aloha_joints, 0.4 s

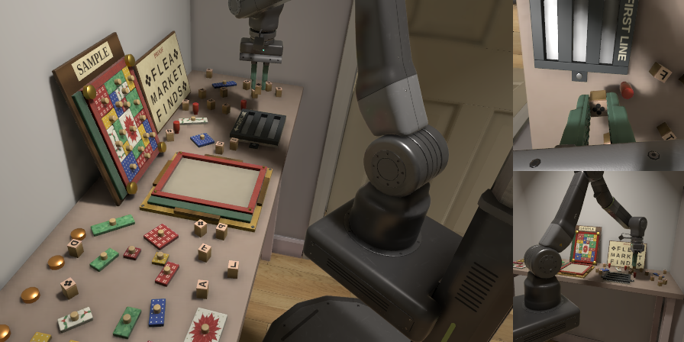R joints 1 35 84 0 62 43, 556 -77 95, 0 0 -100, 69 72 0, 16. Torso joints 370. Camera -216 677 575, 57 -58 -58, -67 -74 7
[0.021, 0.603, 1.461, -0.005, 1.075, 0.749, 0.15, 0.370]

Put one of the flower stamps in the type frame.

[-0.048, 0.607, 1.543, 0.002, 0.994, 0.978, 0.00, 0.370]
